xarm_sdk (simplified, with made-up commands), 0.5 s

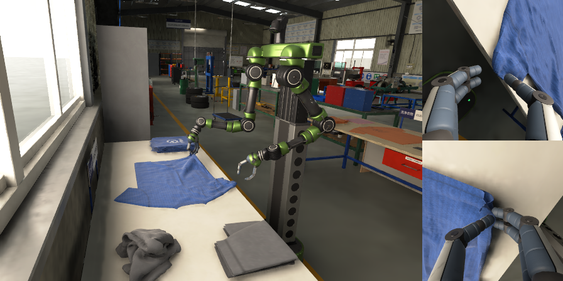R 493 -305 63, 0 0 -100, -91 -40 0, 0, tips 0 -5 141, 12 7 144, -12 7 144. L 298 173 67, 57 0 -82, 65 -60 46, 40, tips 0 29 145, 12 -28 146, -12 -28 146. Base. Camera 971 1612 746, -29 -91 -28, -95 30 3
right.set_servo_cartesian([492.9, -304.9, 63.5, -179.9, 0.0, -66.1])
right.set_gripper_position(0)
right.move_thumb(0.0, -4.9, 140.5)
right.move_index(11.5, 6.9, 144.1)
right.move_middle(-11.5, 6.9, 144.1)
left.set_servo_cartesian([297.7, 173.5, 66.9, 150.7, -20.1, 58.2])
left.set_gripper_position(267)
left.move_thumb(0.0, 28.9, 145.2)
left.move_index(11.5, -27.7, 146.4)
left.move_middle(-11.5, -27.8, 146.3)
base.move(0.0, 0.0, 0.0)

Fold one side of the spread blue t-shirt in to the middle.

right.set_servo_cartesian([456.9, -313.5, 37.7, -179.9, 0.1, -69.6])
right.move_thumb(0.0, 14.3, 129.0)
right.move_index(11.5, -11.1, 135.1)
right.move_middle(-11.5, -10.9, 135.1)
left.set_servo_cartesian([297.8, 173.5, 66.8, 150.7, -20.1, 58.2])
left.move_thumb(0.0, 29.0, 145.1)
left.move_index(11.5, -27.8, 146.3)
left.move_middle(-11.5, -27.9, 146.2)
base.move(-0.1, 0.1, 0.0)
